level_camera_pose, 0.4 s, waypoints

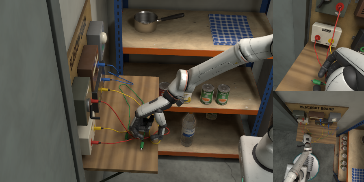R 50 1116 995, -5 91 -41, -99 0 14, 11, tips 24 44 155, 25 91 157, 9 61 105, -14 57 94, -30 55 84. Base. Camera 1160, 0 65 76, 100 -1 0
R512779499495591459401500514011t500500500i500500500m500500500r500500500l500500500 B500500500

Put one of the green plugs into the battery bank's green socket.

R508787500497591459400500508011t500500501m499501499
